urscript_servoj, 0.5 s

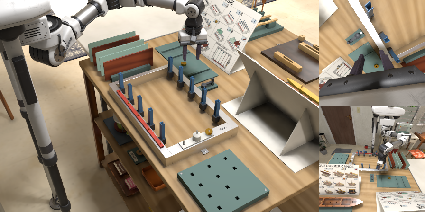R joints -31 102 91 86 77 90 55, 791 -129 147, -1 0 -100, -93 36 1, 45. Torso joints 609. Base. Camera 12 -1184 992, 38 65 -65, 86 -51 0
servoj([-0.5351, 1.7854, 1.5926, 1.5087, 1.3498, 1.5664, 0.9674])
rq_move(150)
set_torso([0.609])
set_base([0.000, 0.000, 0.0000])

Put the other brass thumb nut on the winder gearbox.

servoj([-0.6614, 1.7238, 1.6418, 1.3508, 1.4034, 1.5396, 1.1681])
rq_move(143)
